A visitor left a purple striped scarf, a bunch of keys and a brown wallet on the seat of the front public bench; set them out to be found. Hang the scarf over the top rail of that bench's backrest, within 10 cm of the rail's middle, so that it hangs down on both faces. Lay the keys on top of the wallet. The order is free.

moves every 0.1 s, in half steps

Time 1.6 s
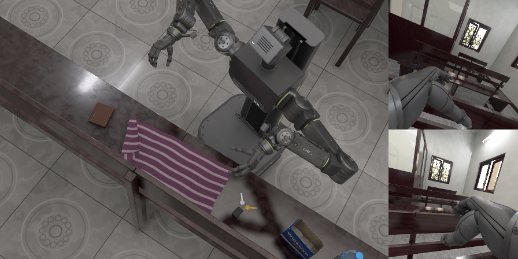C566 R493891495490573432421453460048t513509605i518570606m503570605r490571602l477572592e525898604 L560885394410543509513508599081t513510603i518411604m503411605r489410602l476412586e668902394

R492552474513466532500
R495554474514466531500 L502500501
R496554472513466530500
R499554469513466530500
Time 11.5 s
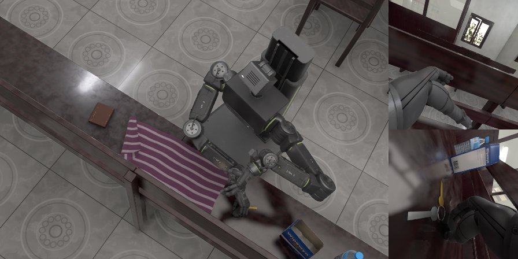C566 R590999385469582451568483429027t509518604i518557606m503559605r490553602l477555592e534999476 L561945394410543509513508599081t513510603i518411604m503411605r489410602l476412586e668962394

R495480504t506528491
R491456508i499484495m501490497r500499500l500498500
R487442510t504523493i500484495
R489444512t502518495i500487497m501491498
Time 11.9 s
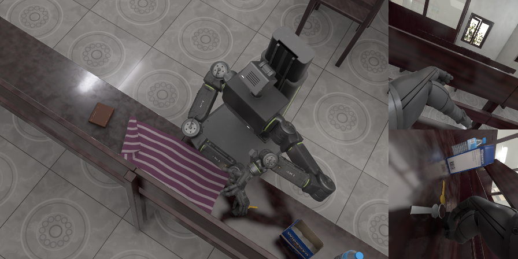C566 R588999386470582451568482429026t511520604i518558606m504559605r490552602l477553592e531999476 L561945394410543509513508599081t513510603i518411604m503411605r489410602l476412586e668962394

R491464508t502521494i499486496
R496482505t502524492i499485495m500490497
Rt503527491i499483495
hold
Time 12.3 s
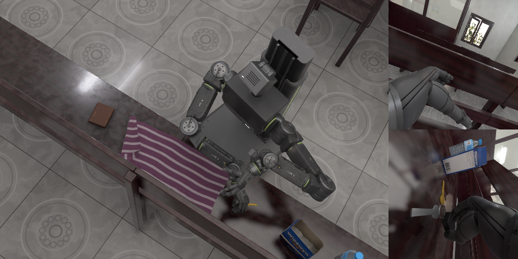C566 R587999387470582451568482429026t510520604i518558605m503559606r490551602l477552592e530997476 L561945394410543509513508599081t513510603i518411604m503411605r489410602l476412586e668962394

Rm500489496
R498496503
R482486514500504500500
R461474528500510500500
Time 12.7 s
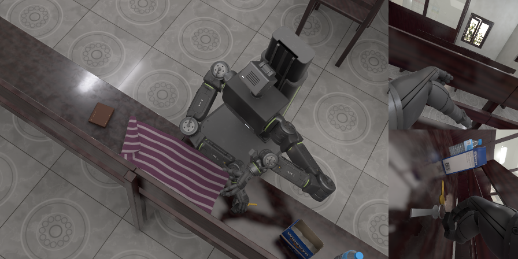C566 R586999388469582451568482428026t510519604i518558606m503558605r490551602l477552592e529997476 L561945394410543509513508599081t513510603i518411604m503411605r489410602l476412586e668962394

R436462547500516500500e441472528
R418454561500520500500e425456539
R405454571500522500500e418458551
R399458574500524500500e421470561
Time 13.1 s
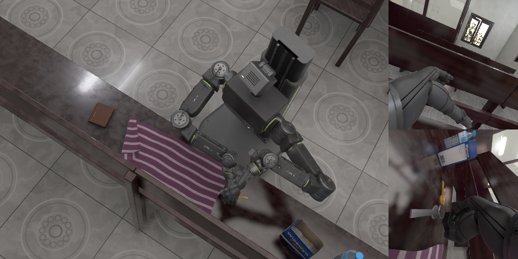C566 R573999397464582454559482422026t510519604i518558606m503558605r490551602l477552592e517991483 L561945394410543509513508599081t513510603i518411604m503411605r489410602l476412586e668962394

R396466577502526501500
R396472577502526501500t502527491m501490497
R393476577502524501500
R392480579502524501500
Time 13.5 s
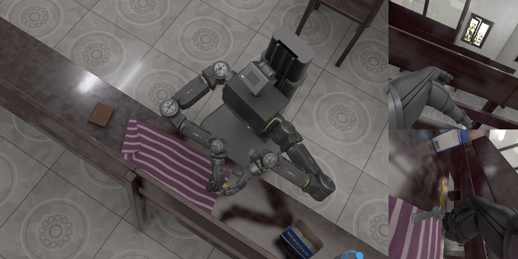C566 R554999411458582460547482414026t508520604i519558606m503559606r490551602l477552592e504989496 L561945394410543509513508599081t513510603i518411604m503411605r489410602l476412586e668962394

R392486579500524500500e441488594
R392490579500524500500
R392494579502524501500t506526492
R392496579502526501500
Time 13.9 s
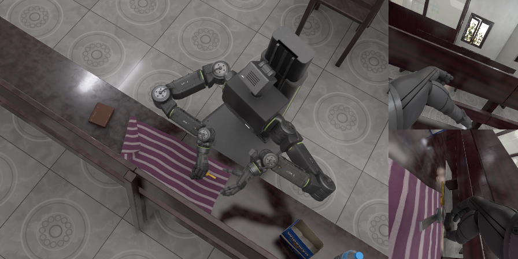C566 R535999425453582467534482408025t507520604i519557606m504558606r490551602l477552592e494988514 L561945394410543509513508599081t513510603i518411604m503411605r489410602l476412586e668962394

R392498579502526501500
R389498579500524500500
R389500579500524500500t507526491e482488617
R392498579500524500500
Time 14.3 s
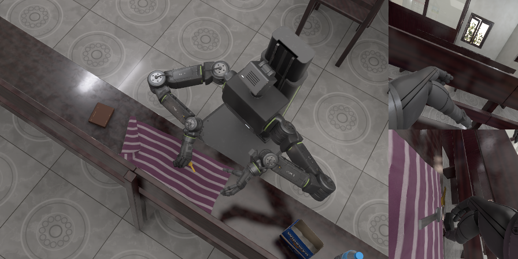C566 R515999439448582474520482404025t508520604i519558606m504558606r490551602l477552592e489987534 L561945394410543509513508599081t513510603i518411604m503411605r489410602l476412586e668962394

R393498577502524501500
R393498577502524501500
R392500579500524500500
R392498579500524500500
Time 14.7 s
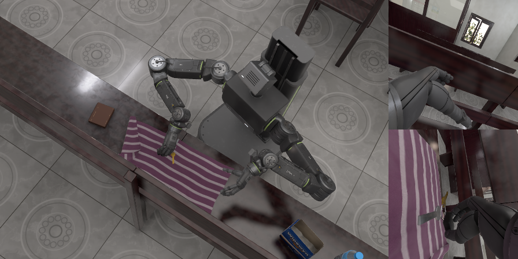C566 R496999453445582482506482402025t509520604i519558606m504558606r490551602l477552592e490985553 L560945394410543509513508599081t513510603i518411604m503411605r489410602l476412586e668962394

R392498579500524500500
R393498577502524501500
R393498577502524501500
R393500577500524500500
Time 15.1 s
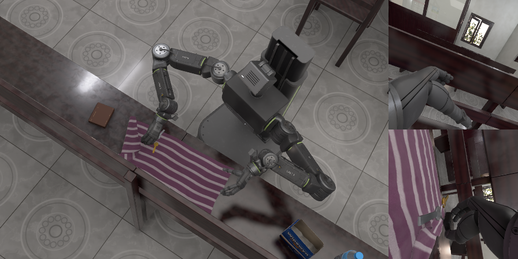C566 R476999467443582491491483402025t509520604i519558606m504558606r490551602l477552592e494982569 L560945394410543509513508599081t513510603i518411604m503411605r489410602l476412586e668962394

R393500577500524500500
R393500577500524500500
R393502577500524503500i498482494
R393504577500524503500
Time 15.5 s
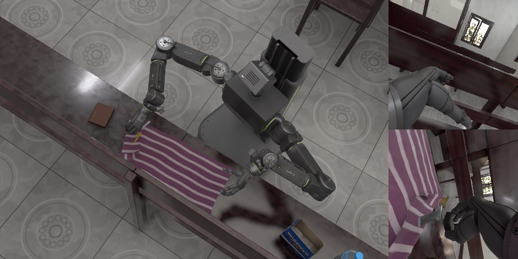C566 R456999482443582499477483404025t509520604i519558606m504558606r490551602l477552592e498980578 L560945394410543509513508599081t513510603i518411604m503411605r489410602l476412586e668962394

R393508577499524502500
R393510577500524500500
R395514576500524500500
R396518574500522500500
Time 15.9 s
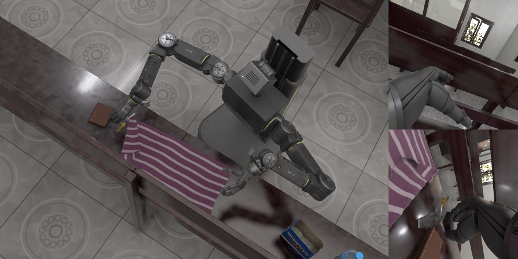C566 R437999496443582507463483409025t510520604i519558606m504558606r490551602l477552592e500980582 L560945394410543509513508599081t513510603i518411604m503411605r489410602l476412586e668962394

R400524572502522501500
R406528567500522503500
R426526554500518503500
R447520537499512502500e493500490
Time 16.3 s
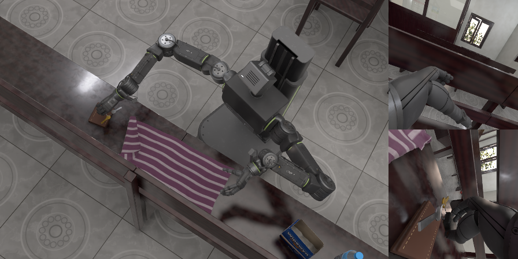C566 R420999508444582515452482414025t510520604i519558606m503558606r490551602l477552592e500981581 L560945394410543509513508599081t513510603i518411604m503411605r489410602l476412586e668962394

R471510521500508500500
R488502509
Rt504522494i498484495m501491497
Rt504517495i498486495m501493497
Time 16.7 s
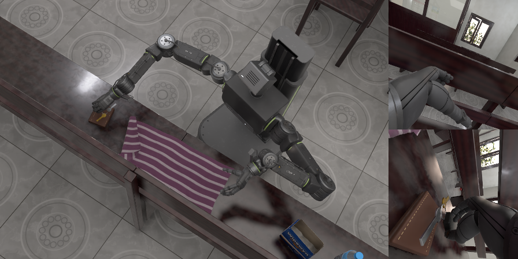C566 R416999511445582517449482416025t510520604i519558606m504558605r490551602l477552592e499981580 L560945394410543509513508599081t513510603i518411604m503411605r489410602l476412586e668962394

hold
Rt503518495i499487496m500493498
Rt503520495m500494498
R503498500
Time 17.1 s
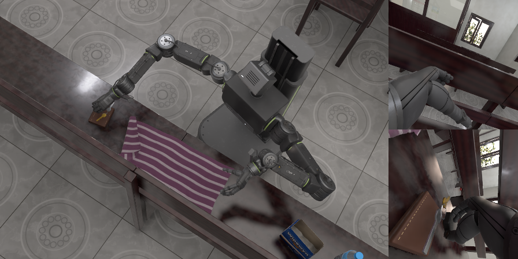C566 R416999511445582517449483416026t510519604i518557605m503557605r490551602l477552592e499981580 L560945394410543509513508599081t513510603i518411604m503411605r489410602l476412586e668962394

R504498498
hold
hold
hold
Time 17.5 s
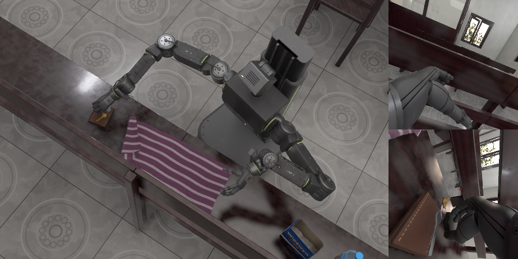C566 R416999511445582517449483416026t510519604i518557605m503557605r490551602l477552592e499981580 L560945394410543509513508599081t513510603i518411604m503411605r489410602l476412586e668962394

R500514500t502520495
R500532500500498500500
R500542500
R500542500
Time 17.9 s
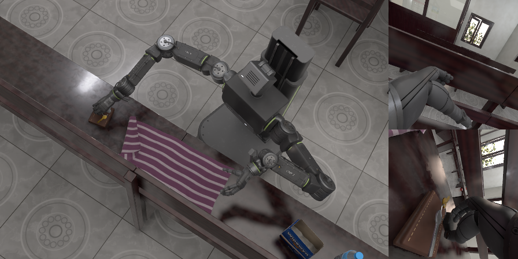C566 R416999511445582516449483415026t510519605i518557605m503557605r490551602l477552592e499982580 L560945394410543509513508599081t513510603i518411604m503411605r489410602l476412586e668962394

R500536500
R500528500
R502516501
hold
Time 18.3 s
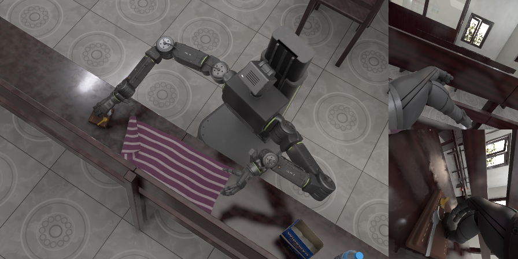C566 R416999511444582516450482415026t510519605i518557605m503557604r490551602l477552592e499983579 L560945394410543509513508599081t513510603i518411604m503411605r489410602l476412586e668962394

Rt502521494i499487496m501494499
Rt502524493i499485496m501493499
Rt503526492i498484495m501492498
Rt502521494i498487496m501494498
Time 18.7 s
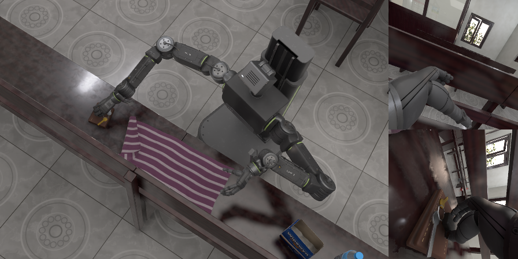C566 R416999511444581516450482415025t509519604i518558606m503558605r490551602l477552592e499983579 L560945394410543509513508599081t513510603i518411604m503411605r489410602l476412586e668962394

Rt501507499i500496499m500498500
Rt501499500i501500500m500501500r500501500l500501500
Rt501498500i501501500r500502500l500502500
Rt500498500i500502500m500502500r500503500l500503500
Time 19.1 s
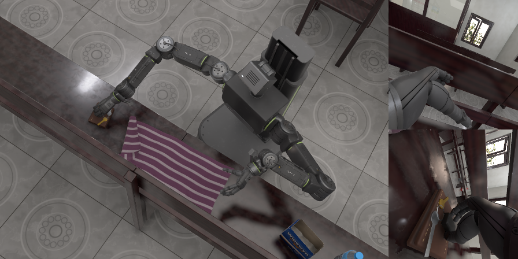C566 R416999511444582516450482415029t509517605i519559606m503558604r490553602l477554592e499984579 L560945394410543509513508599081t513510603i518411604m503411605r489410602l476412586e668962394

Rt500498500i500502500m500503501r500503500l500503500
Rt500495500i500505500m500507501r500507500l500507500
Rt502492500i499509500m500513501r500511500l500514500
Rt503493500m500510500
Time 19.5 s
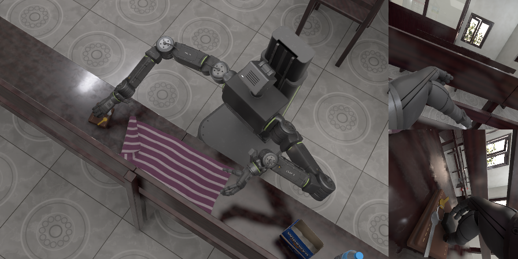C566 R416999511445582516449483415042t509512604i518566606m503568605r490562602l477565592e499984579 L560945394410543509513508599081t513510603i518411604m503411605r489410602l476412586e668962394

Rt504495500m500504500r500509500
Rt504496500m500499500l500504500
Rt505497500l500502500
hold
Rt505498500
Rt505498500
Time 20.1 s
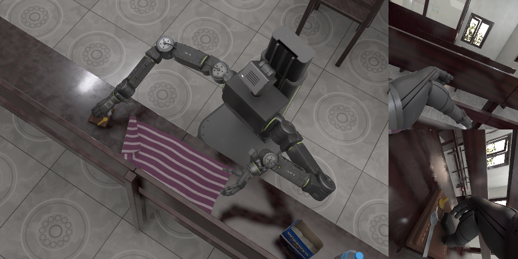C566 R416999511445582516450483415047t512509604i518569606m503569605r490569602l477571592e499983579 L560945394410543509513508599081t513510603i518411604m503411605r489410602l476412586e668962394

Rt505498500
Rt506498501
hold
R502498501t506499501
R506478499
R510454497
R520430490500496500500t501500500
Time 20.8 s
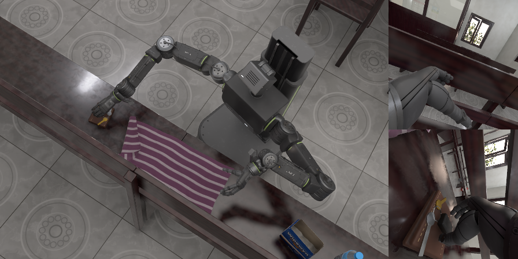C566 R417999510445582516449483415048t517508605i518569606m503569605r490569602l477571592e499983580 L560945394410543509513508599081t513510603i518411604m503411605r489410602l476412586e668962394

R532422481502490497500t497500500m500501500r500501500l500501500
R551430466505480494500t496501500
R568448451506470489500
R580470441508464486500
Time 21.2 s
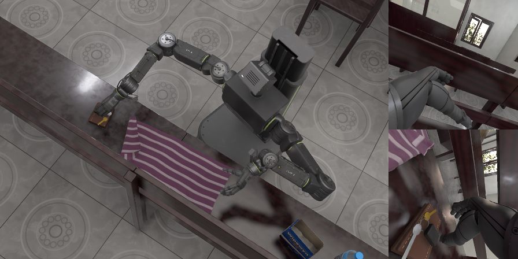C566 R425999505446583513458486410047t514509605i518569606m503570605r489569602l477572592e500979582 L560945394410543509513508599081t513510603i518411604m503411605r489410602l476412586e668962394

R584484436509460484500
R584492433509458484500
R584496433509458484500
R584496433509458484500
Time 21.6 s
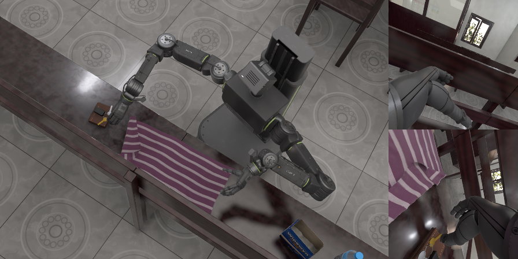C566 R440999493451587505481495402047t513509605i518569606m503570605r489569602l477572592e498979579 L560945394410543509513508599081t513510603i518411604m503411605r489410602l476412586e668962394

R584498433509458484500e481494468
R584498433508458483500e481496463
R584498433508458483500
R582500435509460484500
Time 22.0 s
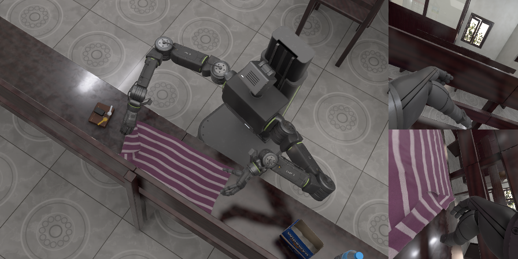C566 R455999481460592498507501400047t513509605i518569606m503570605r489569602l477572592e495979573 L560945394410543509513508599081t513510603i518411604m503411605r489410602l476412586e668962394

R582502435509460484500
R582504435509460484500
R582504435508458483500
R582504435508458483500
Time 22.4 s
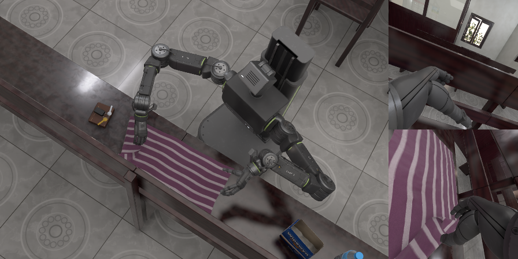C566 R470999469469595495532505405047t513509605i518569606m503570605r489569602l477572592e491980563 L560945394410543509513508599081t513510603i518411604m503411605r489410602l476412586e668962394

R582504435509458484500
R582506435509460484500e485502421
R582506435509460484500
R582506435509460484500
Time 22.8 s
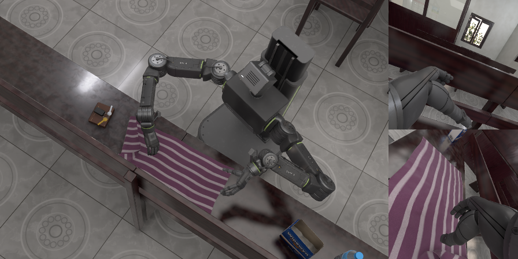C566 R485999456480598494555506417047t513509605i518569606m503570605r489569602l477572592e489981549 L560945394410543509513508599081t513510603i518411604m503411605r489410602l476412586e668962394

R582508435509460484500
R582508435507460485500
R582510435507460485500e507492402
R580508438507460485500e510474407
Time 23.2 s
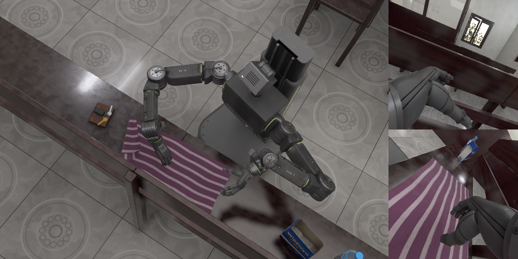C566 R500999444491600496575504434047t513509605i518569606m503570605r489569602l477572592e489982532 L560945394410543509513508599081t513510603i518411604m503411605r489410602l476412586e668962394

R575508441508462486500e515468411
R561506453506470489500e516474419
R544504466503480492500e515488441
R523500483502488497500e510492467
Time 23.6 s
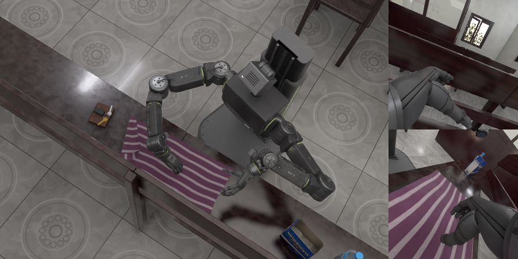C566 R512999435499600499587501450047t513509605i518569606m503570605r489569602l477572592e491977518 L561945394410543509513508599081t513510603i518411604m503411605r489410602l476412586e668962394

Re505498484
R503500500
hold
hold
hold
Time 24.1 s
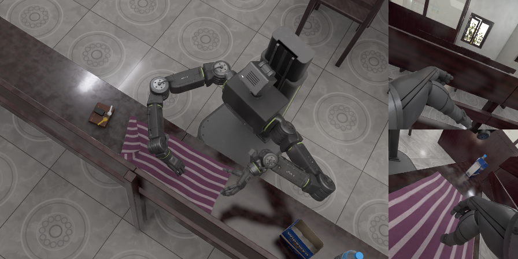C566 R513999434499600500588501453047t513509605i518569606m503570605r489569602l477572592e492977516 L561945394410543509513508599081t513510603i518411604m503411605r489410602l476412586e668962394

hold
R498500503
hold
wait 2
R500518503
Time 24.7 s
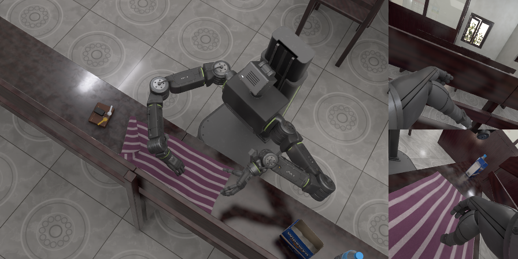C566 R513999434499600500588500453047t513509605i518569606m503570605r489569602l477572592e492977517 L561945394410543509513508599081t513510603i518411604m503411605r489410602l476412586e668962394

R500540503
R500558503500500497500
R502564501
R502560501
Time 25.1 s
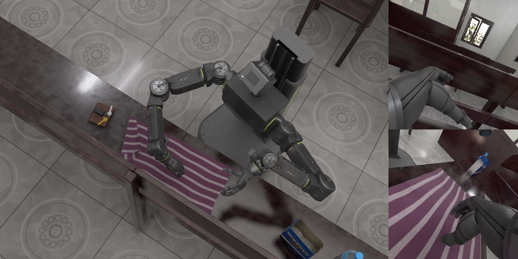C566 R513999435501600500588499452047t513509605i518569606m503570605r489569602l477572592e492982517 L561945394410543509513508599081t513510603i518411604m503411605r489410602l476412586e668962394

R503552502
R502540501
R502530501
hold
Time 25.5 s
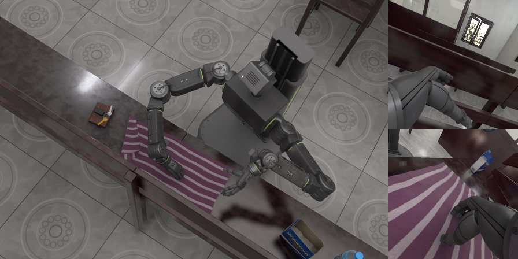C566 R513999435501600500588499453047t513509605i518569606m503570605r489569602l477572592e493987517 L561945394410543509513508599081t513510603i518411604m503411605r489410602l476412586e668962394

R500506503
hold
Rt499500499
hold
Rt500502500i500498500m500497500r500497500l500498500
Rt500507500i500493499m500491500r500492500l500493500
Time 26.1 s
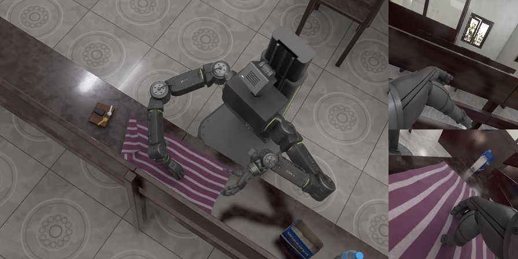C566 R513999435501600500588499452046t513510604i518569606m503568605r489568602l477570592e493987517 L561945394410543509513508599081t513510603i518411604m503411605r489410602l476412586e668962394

Rt500512500i500489499m500488500r500488500l500489500
Rt500512500i500488500m500488500r500489500l500490500
Rt500511500i500496500m500495500r500494500l500497500
Rt500504500i500496500m500496500r500497500l500496500
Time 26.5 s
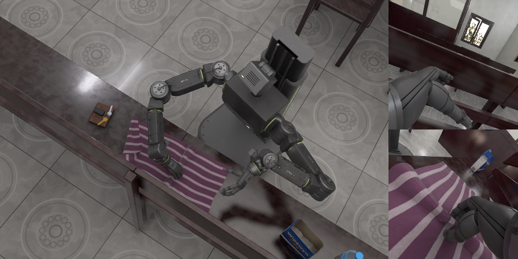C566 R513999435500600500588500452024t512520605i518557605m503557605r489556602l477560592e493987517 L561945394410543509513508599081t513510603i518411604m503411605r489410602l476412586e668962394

Rt500504500
Rt501506498i500496499m500498499r500495500l500493500
Rt502518495i500491498m500495498r500494500l500494500
Rt503524491i499488496m501493497l500495500
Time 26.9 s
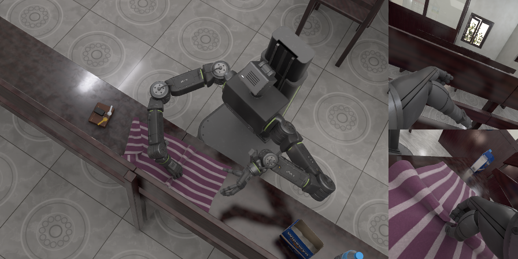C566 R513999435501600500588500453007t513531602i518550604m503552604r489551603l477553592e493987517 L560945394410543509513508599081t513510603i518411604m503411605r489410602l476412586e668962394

Rt502516495i499492498m501495499
Rt500504499r500498500l500497500
Rt500498501i500498500r500497500
Rt500496502i500499500m499500501l500497500
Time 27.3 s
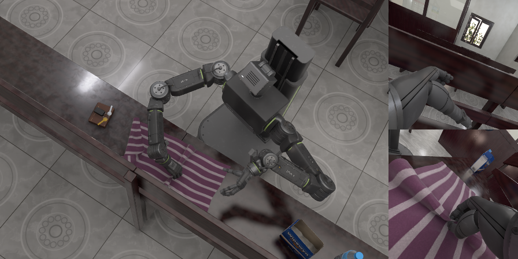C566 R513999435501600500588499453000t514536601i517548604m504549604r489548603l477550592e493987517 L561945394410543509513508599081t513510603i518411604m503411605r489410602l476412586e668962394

Rt500495503i501500501r500497500
Rt500495502l500498500
Rt499496502l500498500
Rm500499501r500498500l500498500
Rt499493501i500508501m500505501r500509500l500508500
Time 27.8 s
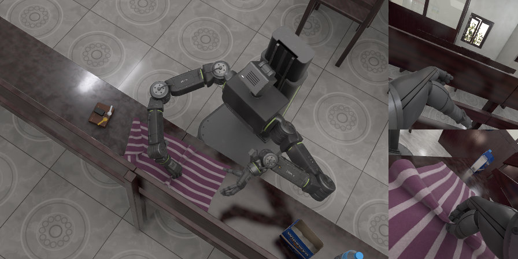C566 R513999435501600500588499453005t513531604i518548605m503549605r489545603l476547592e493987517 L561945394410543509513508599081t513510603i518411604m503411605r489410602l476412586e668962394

Rt500492501i500509501r500510500
Rt500494501i500504501m500504501r500506499l501505499
R500498500l501502499
R500496500499502502500t500501500m500499500r500497500l500496500
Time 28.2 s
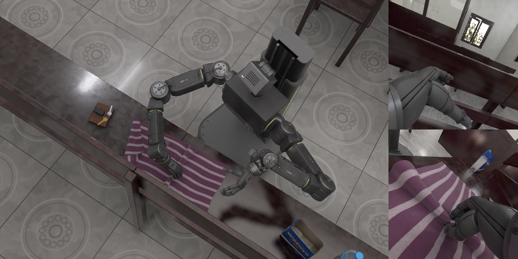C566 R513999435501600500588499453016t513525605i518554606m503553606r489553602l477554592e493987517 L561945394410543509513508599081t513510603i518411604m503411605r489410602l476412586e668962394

R502494501t500506500i500494500m500495500r500496500l500496500e498490499
Rm500494500r500495500l500495500
R502496501500500500500t500505500i500493500m500494500r500495500l500495500
Rt500505500i500493500m500494500r500495500l500495500
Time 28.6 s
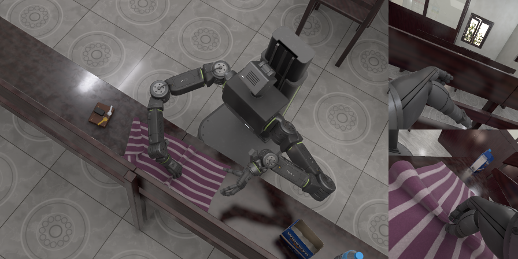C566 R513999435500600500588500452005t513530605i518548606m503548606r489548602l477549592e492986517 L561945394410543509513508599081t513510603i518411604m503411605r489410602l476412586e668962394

Rt500505500i500493500m500494500r500495500l500495500
Rt500505500i500492498m500494499r500495500l500495500
Rt500505500m500493499r500495500l500495500
Rt500507499r500495500l500496500
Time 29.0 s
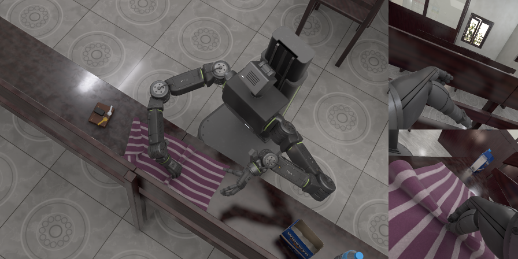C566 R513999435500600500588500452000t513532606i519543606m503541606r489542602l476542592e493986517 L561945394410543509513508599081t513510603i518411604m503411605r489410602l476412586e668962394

Ri499497499m501499499
Rt501512496i499493497m501497498
Rt501519493i498489496m501495497
Rt502523490i498486494m501493496
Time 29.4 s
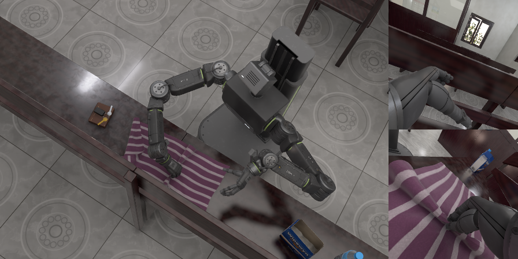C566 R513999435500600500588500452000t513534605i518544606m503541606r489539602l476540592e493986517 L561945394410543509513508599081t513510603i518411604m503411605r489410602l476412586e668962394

Rt502522491m501493497
hold
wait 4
L500496503
R499494502 L500492503
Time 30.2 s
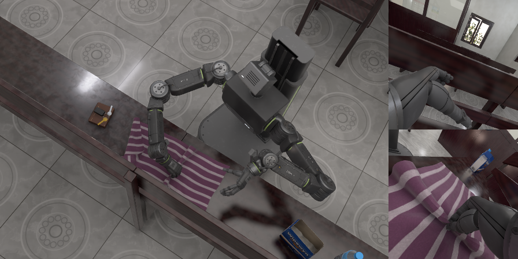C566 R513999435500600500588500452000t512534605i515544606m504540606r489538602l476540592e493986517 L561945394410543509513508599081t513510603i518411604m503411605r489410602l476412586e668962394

R499484502e501486498 L500484503e500484500
R500474503e501474498 L500474503e502472501
R502464501e501464498 L500464503e502462501
R502458501e501460498 L502458501e500458500
